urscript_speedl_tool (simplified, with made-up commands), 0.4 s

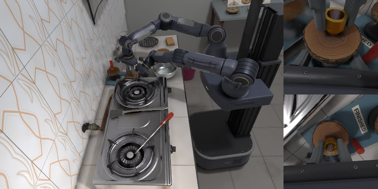R -166 827 1104, -1 100 0, -78 -1 63, 29. L -159 905 1109, -73 52 -45, -53 0 85, 73. Base. Camera 932, -8 69 72, 99 11 0

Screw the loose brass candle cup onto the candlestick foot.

right: speedl(in_tool([-0.001, 0.002, 0.000, 0.00, 0.00, 1.99]), a=5)
right: rq_move(255)
left: speedl(in_tool([0.000, 0.000, 0.000, 0.00, 0.00, 0.00]), a=5)
left: rq_move(108)
set_base([0.000, 0.000, 0.000])
